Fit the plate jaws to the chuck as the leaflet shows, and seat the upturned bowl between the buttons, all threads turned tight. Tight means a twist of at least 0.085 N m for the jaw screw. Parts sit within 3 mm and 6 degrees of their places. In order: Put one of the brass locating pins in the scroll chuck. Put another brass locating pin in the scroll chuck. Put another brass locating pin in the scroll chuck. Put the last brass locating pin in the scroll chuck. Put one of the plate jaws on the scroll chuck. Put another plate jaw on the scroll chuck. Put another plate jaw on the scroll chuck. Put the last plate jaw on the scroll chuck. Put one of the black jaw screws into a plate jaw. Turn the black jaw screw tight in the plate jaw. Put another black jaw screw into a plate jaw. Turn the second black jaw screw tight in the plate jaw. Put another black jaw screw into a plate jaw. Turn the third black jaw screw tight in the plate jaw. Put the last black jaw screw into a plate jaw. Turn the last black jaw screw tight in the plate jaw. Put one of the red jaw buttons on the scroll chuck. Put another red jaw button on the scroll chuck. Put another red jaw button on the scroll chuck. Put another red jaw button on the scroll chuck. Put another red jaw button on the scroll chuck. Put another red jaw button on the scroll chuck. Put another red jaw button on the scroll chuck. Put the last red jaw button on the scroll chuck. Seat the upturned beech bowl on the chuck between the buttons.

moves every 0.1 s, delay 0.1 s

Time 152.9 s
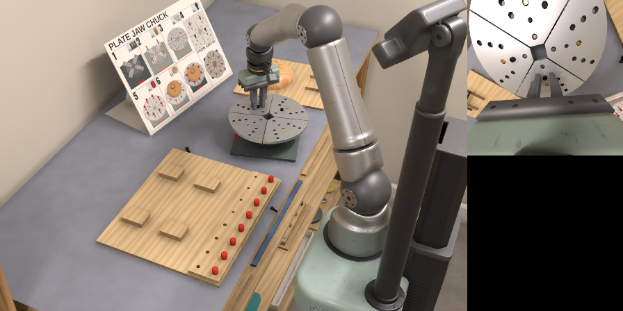C540 R523779635500600500421500438017e553673563

R500499500500449500500
R500499500500448500500
R501500500500448500500
R500501500500448500500
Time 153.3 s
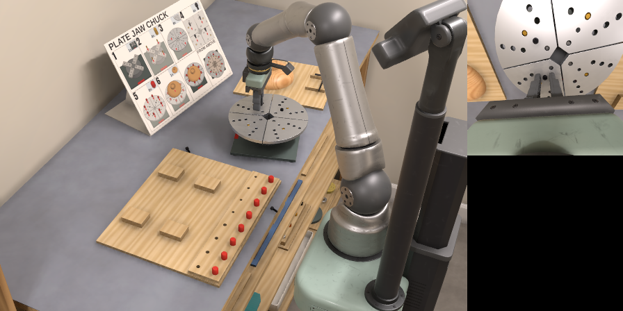C540 R523779635500600500479500402017e557673565

R500500500500449500500
R500500500500449500500
R500500500500448500500
R500500500500448500500
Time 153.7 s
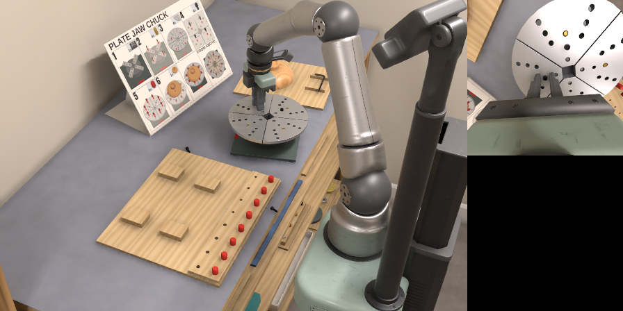C540 R523779635500600500555500416017e562673567

R500500500500449500500
R500500500500448500500
R500500500500448500500
R500500500500452500500
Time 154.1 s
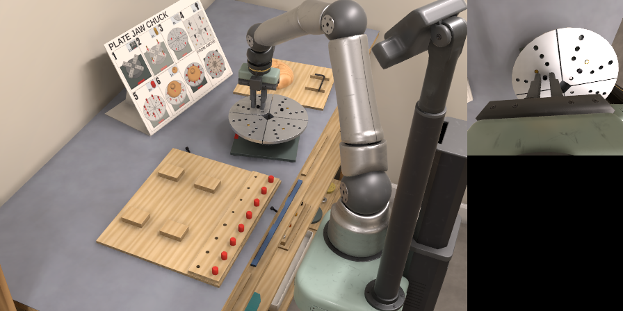C540 R523779635500600500600500491017e568674571

R500500500500471500500
R500500500500490500500
hold
R500500500500501500483
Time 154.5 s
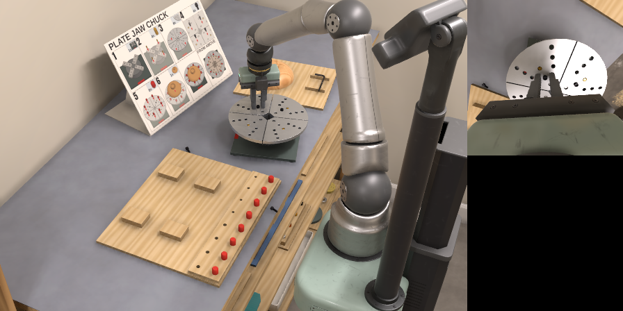C540 R523779635500600500598500517017e569674572

hold
hold
hold
R500500500500503500500
R500500500500522500500
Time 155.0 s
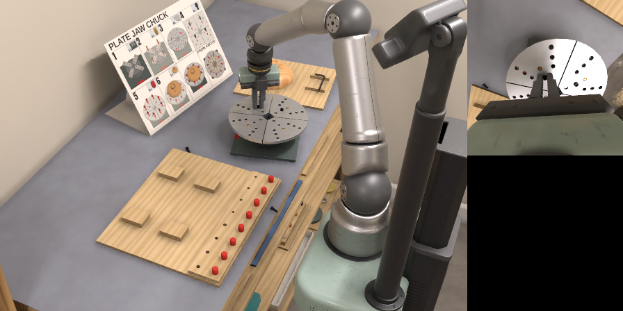C540 R523779635500600500599500516009e569674572

R500500500500542500500
R500500500500551500500
R500500500500553500500
R500500500500553500500
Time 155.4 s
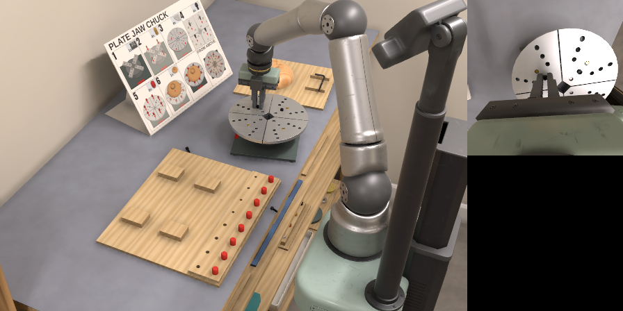C540 R523779635500600500593500464009e566673570

R500500500500553500500
R500500500500553500500
R500500500500553500500
R500500500500553500500
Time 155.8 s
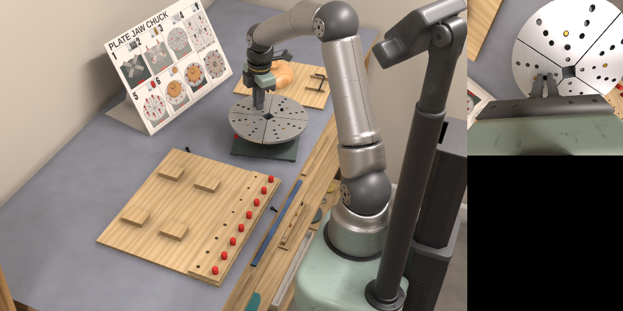C540 R523779635500600500528500404009e560673566

R500500500500553500500
R500500500500552500500
R500500500500552500500
R500500500500553500500
